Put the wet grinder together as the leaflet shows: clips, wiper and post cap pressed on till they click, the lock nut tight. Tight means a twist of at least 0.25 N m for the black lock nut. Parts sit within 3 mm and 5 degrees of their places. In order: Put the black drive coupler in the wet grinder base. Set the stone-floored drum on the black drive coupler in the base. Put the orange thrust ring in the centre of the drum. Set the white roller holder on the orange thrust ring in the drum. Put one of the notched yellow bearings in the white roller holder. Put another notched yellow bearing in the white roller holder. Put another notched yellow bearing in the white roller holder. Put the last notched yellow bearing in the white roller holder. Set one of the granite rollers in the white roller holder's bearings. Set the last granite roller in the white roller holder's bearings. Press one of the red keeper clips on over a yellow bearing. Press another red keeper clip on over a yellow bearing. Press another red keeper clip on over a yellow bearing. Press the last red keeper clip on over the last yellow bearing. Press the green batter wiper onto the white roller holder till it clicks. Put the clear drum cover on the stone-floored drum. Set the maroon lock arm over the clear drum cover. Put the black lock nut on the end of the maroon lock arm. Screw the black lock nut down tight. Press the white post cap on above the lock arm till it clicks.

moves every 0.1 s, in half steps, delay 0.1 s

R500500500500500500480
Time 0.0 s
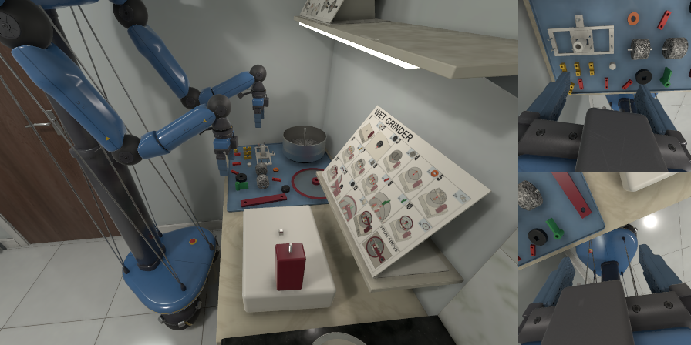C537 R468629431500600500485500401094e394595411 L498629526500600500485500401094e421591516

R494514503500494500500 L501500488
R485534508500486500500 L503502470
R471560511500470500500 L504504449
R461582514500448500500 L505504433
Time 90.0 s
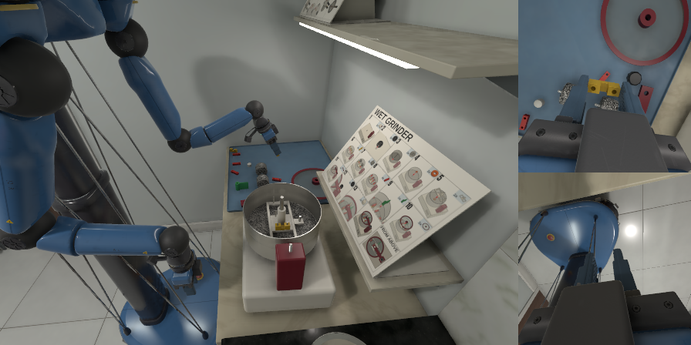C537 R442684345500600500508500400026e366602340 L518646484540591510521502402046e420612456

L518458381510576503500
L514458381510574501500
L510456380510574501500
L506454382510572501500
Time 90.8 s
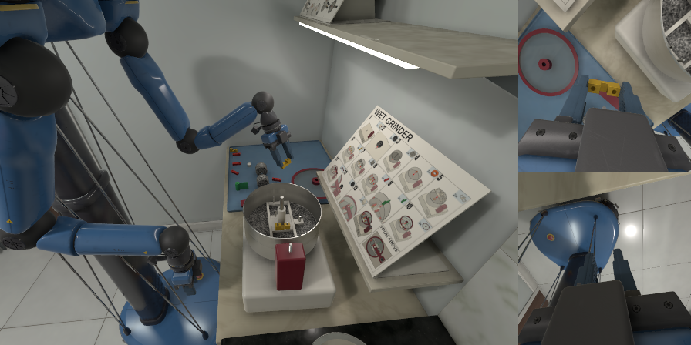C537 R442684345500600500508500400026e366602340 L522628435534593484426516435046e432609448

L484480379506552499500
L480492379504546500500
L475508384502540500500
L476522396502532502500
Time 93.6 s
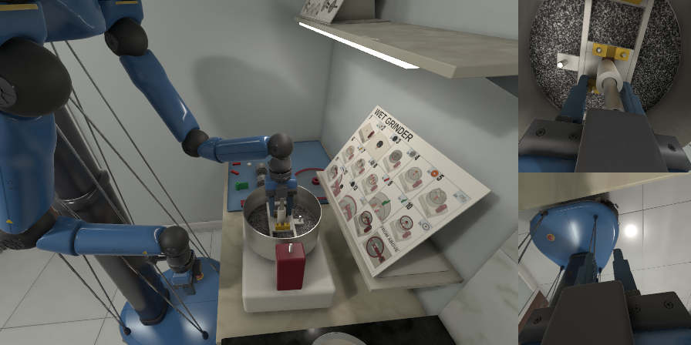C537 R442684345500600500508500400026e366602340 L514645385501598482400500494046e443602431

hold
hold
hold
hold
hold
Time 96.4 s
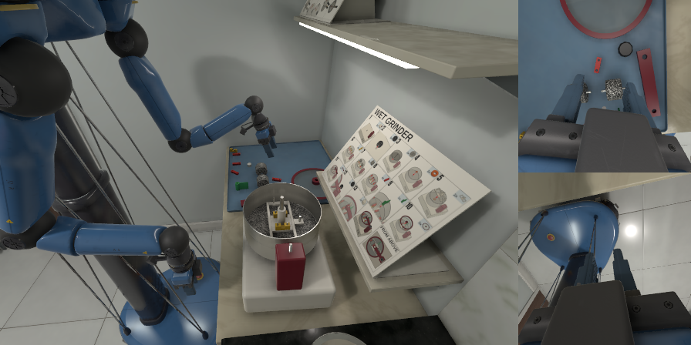C537 R442684345500600500508500400026e366602340 L511644482531595504482510402058e420612456

L453540607494438501500
L449538605494438501500
L446538602494440501500
L444538600494442501500
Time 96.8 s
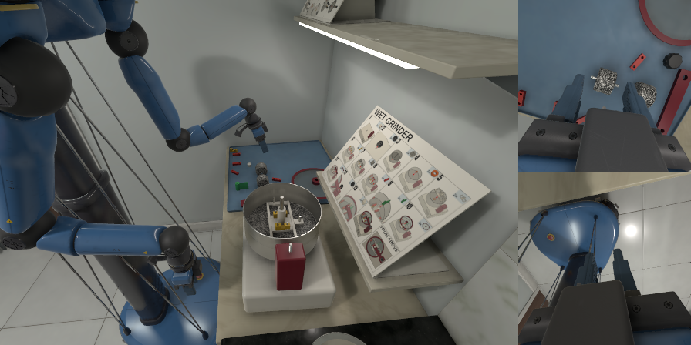C537 R442684345500600500508500400026e366602340 L501653506527596512530504405058e417613459

L438538599494446501500
L434538597494448503500
L431538592487452509500
L429536590482456514500
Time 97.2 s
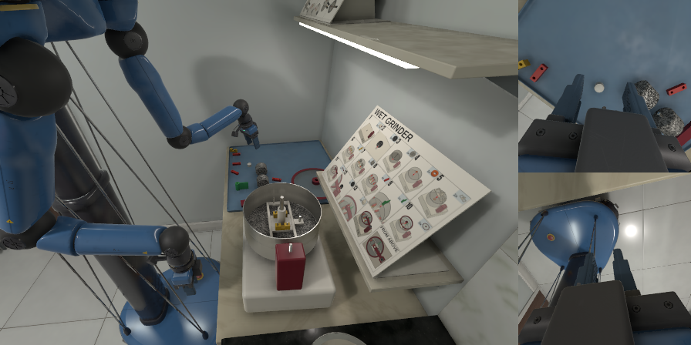C537 R442684345500600500508500400026e366602340 L487662528520597516567499425058e417612464

L425536586478460518500
L424536582478464519500
L425534576484470514500
L429530568491476507500
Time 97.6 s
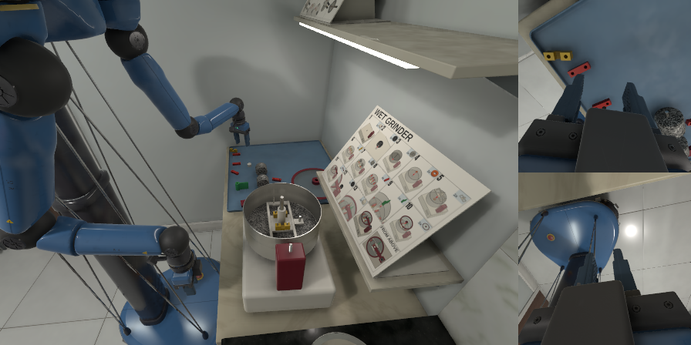C537 R442684345500600500508500400026e366602340 L470670547504600504587498450058e422607479

L442524551496482504500
L456516535500490502500
L476508517502496500500
hold
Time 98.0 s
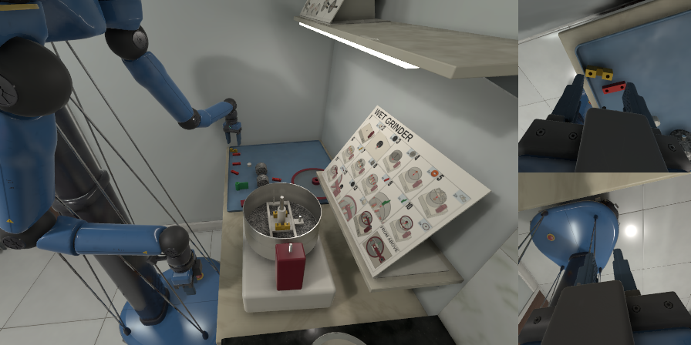C537 R442684346500600500508500400026e366602340 L457676559500600499593499463058e422603489

L502500500
hold
L500504500
L500522498
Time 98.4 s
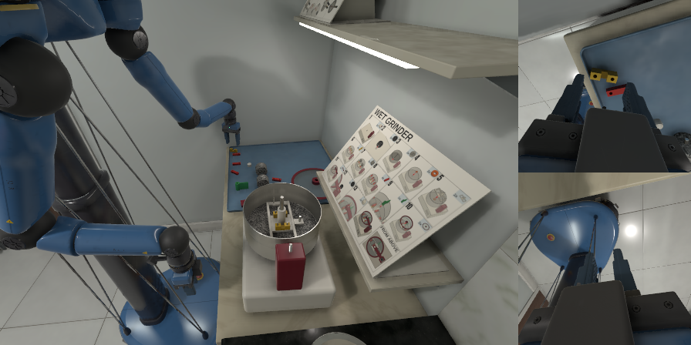C537 R442684345500600500508500400026e366602340 L456676560501600500593499463058e421603489

L500540498
L502542498502500502500
L502536500
L500520500
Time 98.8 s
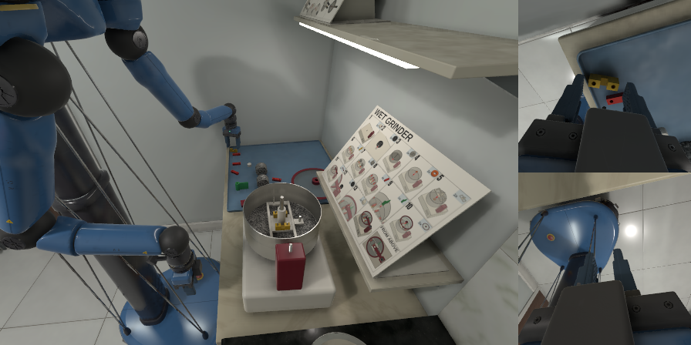C537 R442684345500600500508500400026e366602340 L457684559500600500593500463058e422602491

hold
hold
L498500498
L500500498500500500460
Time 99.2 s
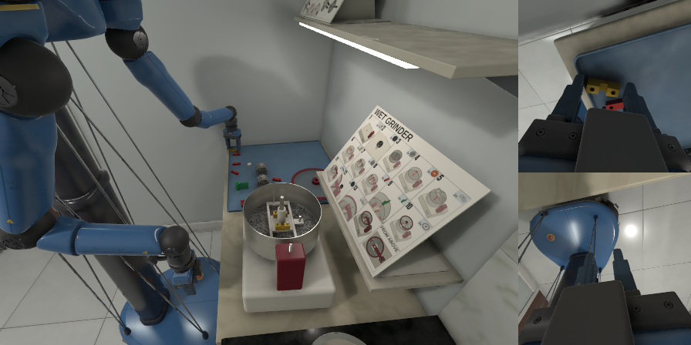C537 R442684345500600500508500400026e366602340 L457686559500600500593501463058e423602491

L500500500500500500460
L500500502500500500460
L500500500
hold
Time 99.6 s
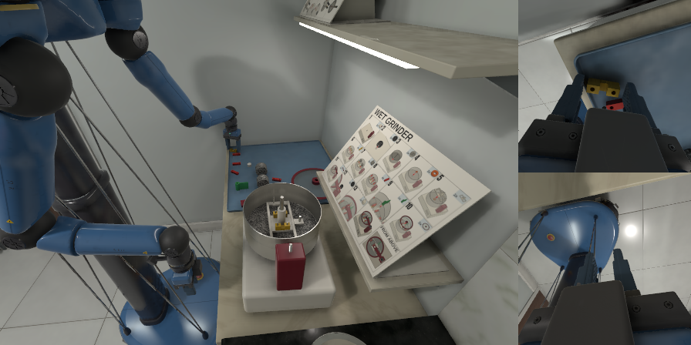C537 R442684345500600500508500400026e366602340 L457686559500600500593501463054e423602491

L500500500500502500460
L500500500500500500490
L500498500500500500490
L500498500500500500490
L500500500
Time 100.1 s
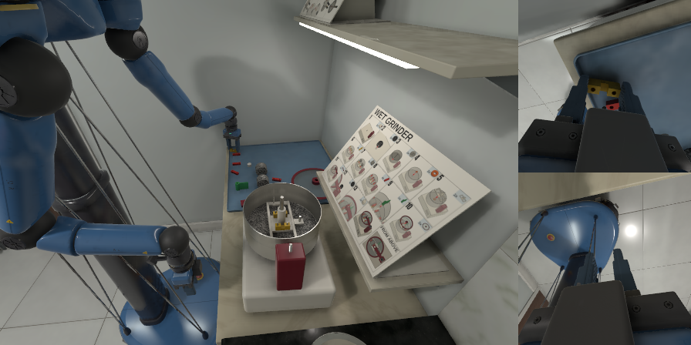C537 R442684345500600500508500400026e366602340 L457686559500600500593501463046e423602491

hold
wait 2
R500494500 L500494500
R500482500e500482500 L500482500e498482500
R500468500e500464500 L500468500e500464502
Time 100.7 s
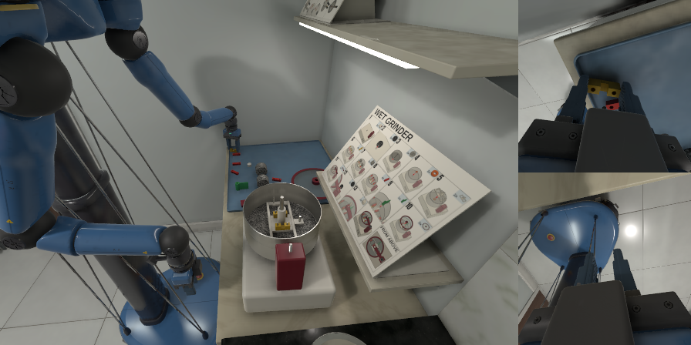C537 R442683345500600500508500400026e366602340 L457686559500600500593501463046e423602491

R500462500e500458500 L500460500e500456502
R500466500e500464500 L498464498e500464500
R500480500e500478502 L500478500e500478500
L500494500
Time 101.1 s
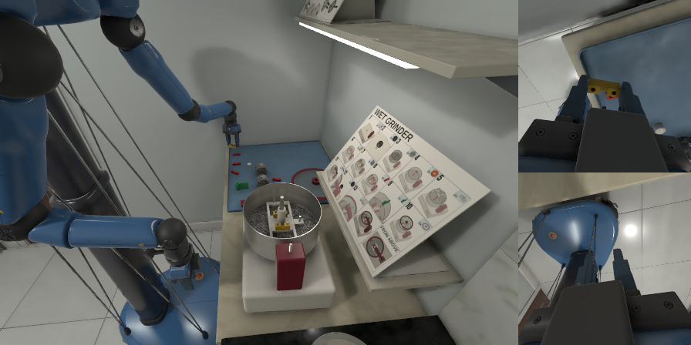C537 R442676346500600500508500400026e366594340 L457678559500600500593501463046e423594491

R500498500
hold
hold
hold
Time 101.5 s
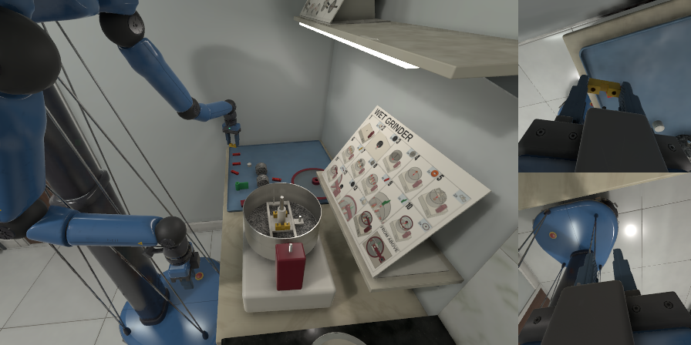C537 R442675346500600500508500400026e366593340 L457677559499600500593501463046e423593491

L516490484500504498500
L536482466500510498500
L553474448502518498500
L564468433506524497500
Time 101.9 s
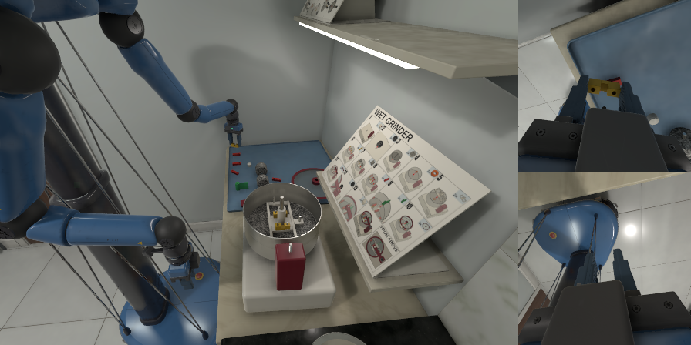C537 R442675346500600500508500400026e366593340 L462675554500600501591500458046e423595488

L572464420513530491500
L572462416518536486500
L569462412520544484500
L567460407520548486500
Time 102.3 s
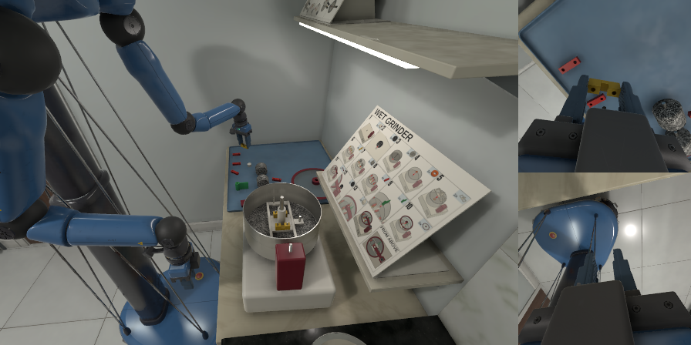C537 R443675345500600500508500400026e366593340 L478667537509599511577500437046e421601472

L564460405513552491500
L562460403508558497500
L560462400506562501500
L556462398505564505500
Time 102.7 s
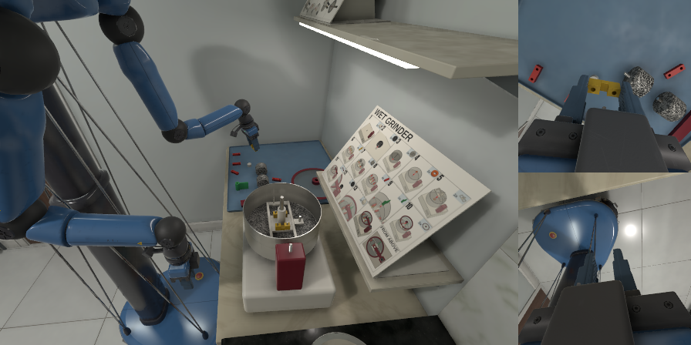C537 R442675345500600500508500400026e366593340 L492657515520597515545505411046e415604460

L551460395507566505500
L547460393507570505500
L543460392507570505500
L539460392508570503500
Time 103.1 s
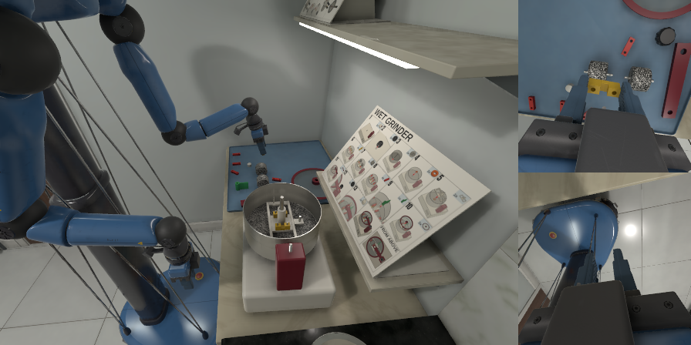C537 R442675345500600500508500400026e366593340 L503649492522597510495512401046e416604457

L535460389508570503500
L534460387508570503500
L530460387506568501500
L524460386506564501500
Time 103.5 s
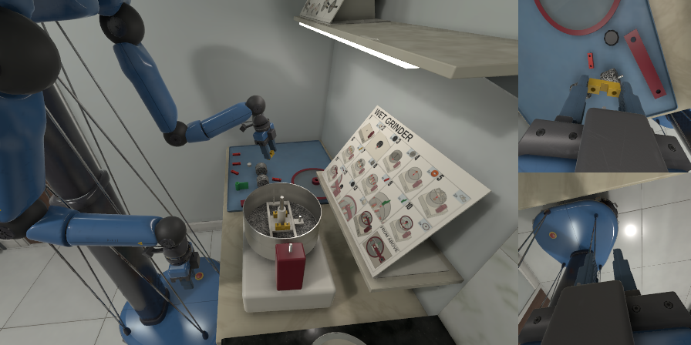C537 R442675345500600500508500400026e366593340 L510640467524597504445517418046e419604454

L520458386506562501500
L516458385506558501500
L512460385506554499500
L508460384504550498500
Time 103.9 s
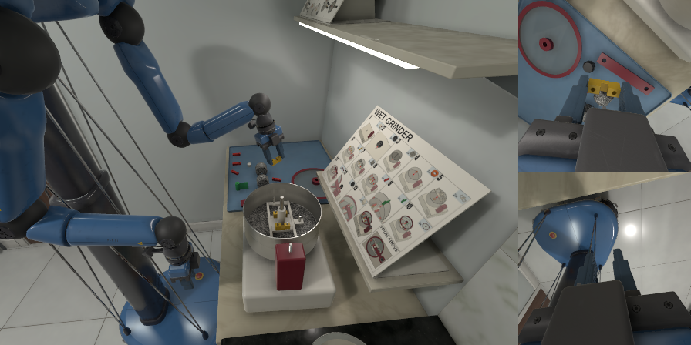C537 R442675345500600500508500400026e366593340 L514631441524597499415521452046e425602449

L504464384502544500500
L500470383502538500500
L495486391500530500500
L493506405500524504500
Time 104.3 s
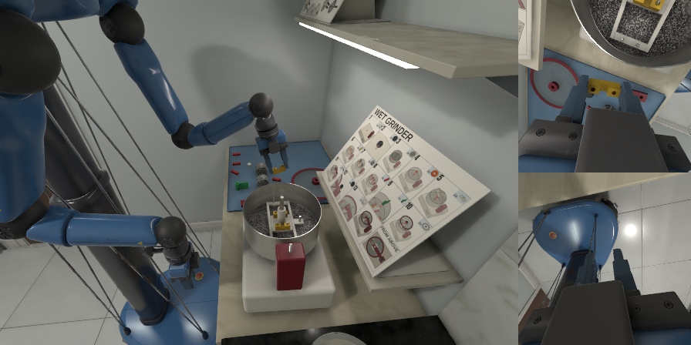C537 R442675345500600500508500400026e366593340 L514624415524597494404522482046e431600442

L494530433504516517500
L495548461511510529500
L498552484511504529500
L498548496510502521500
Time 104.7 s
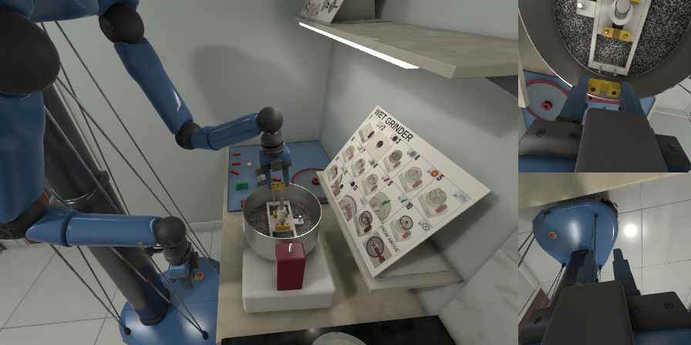C537 R442675345500600500508500400026e366593340 L513631402508600497400508494046e437597436

L498528500505502511500
hold
hold
L498500502
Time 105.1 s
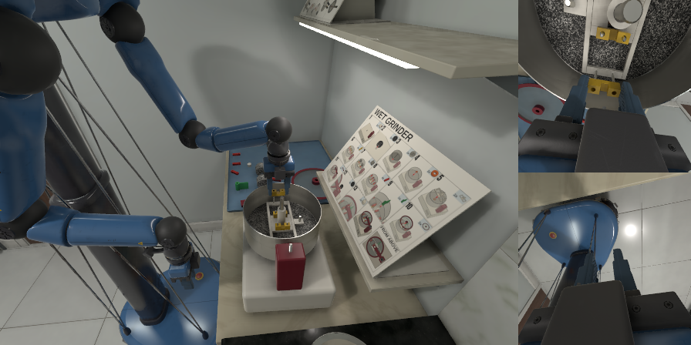C537 R443675345500600500508500400026e366593340 L513636402500600500400500495046e441595434

hold
L500504500
L502510498500498502500
L502512498
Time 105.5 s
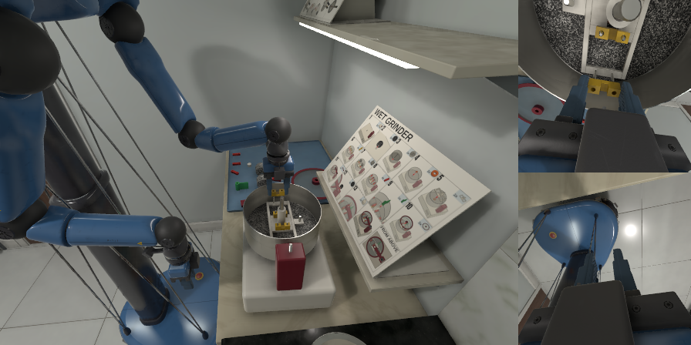C537 R442675345500600500508500400026e366593340 L513637402500600500400500494046e441595434

hold
hold
hold
hold
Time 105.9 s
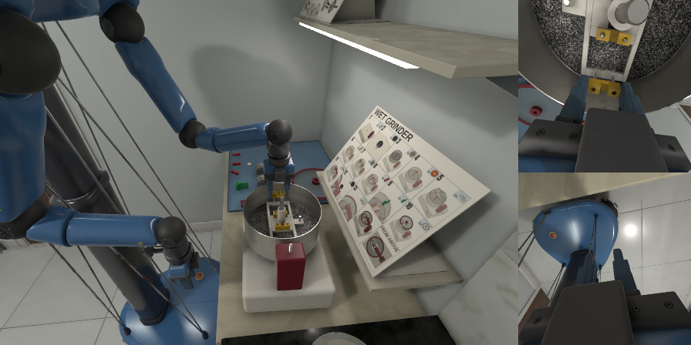C537 R442675345500600500508500400026e366593340 L513638402500600500400500494046e441595434

L500500500502502498500
L500508500
L498516500
L500524500
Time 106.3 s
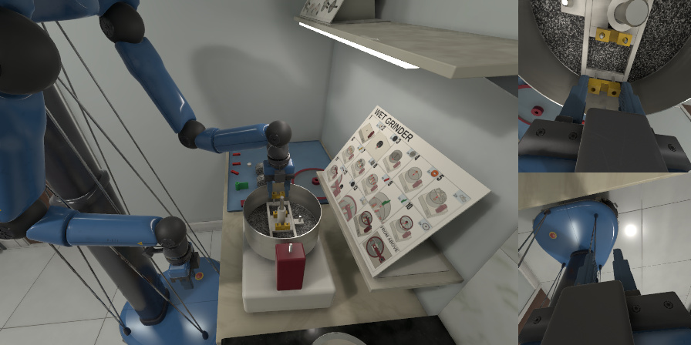C537 R442675345500600500508500400026e366593340 L513639402501600501400501495046e441595434

L502530498
L502526498500502500500
L500518500
L500510500
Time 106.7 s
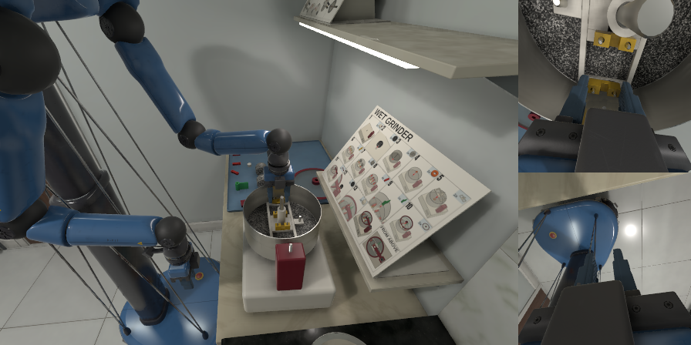C537 R442675345500600500508500400026e366593340 L513646402500600501400500496046e440595434

hold
hold
L500500500500500500510
L500500500500500500509
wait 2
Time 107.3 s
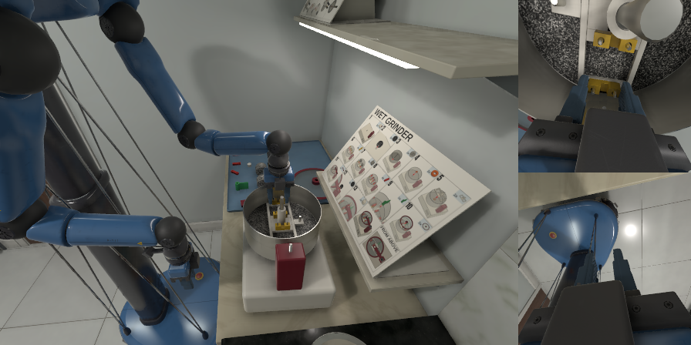C537 R442675345500600500508500400026e366593340 L513646402500600501400501496046e440595434

hold
hold
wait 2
L500474498497500494519
L501446494494500485500
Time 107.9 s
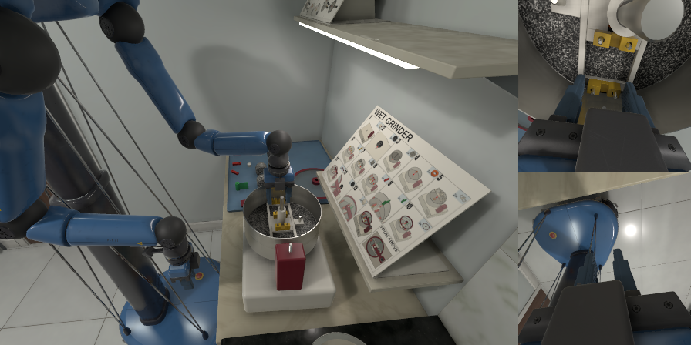C537 R442675345500600500508500400026e366593340 L513647402500600501400500496055e440595434

L498424496487500474500
L496414504484500466500
L491418521491500475500
L485432541
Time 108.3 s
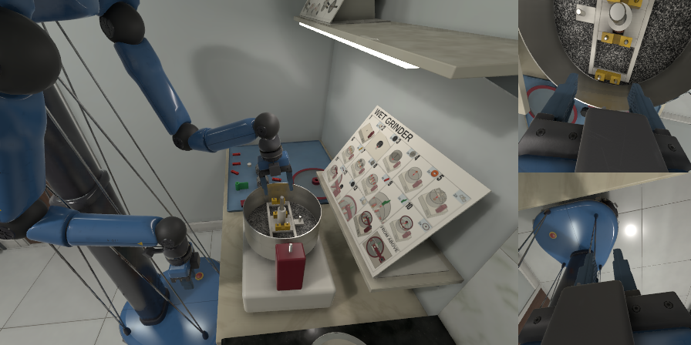C537 R443675345500600500508500400026e366593340 L513631401519598492402519495074e433599437

L480466568502500498500
L473500589504498500500
L468536599506498501500
L466562601506498499500
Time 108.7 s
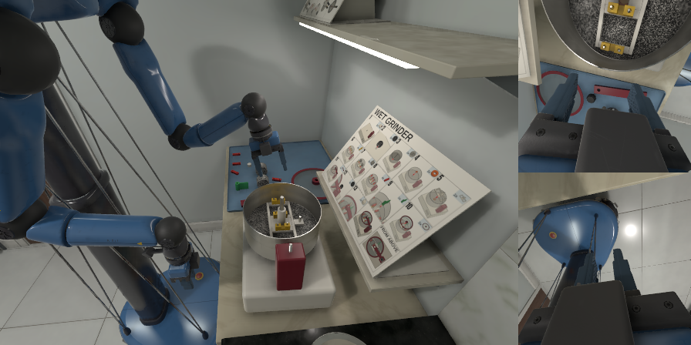C537 R442675345500600500508500400026e366593340 L508623415524597492403523494074e427602442

L466572597506498499500
L469576593506498501500
L475580592507498511500
L481582594508498521500
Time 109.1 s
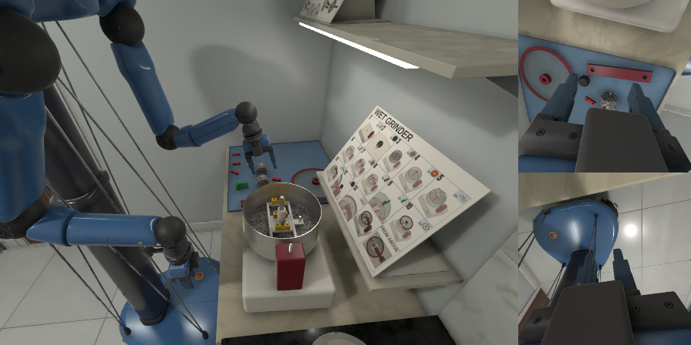C537 R442675346500600500508500400026e366593340 L501638437524597496403524494074e412605449

L489580595507496527500
L495578596505498527500
L499574593502498520500
L504568585501498512500
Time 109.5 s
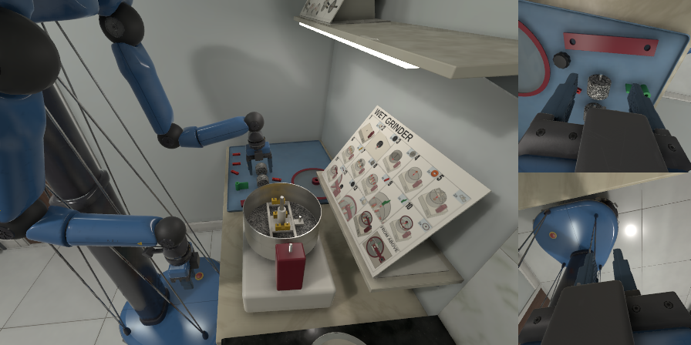C537 R442675345500600500508500400026e366593340 L498656458506600500400506493074e415604452

L506554569
L506538549
L505518525
hold
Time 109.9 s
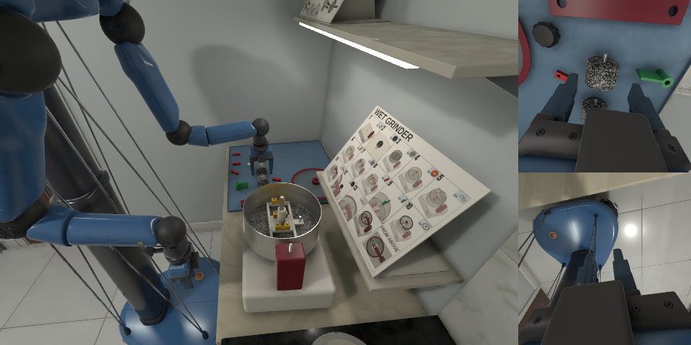C537 R442675346500600500508500400026e366593340 L499669474500600500400500492074e421603455

hold
L500500500
L500504500
L500520502500498500500
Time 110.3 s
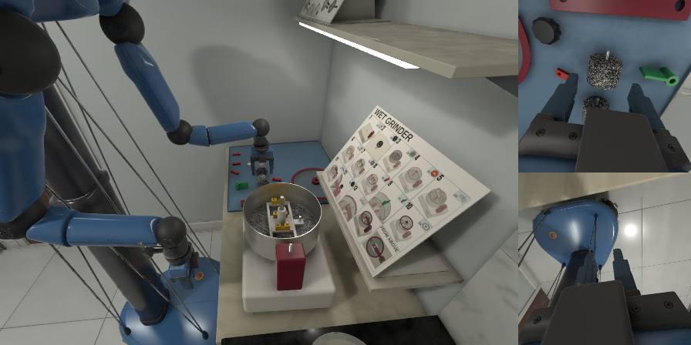C537 R442675345500600500508500400026e366593340 L499669474500600501400500492074e422603455

L502538502498498502500
L502548500
L500550500
L500542500
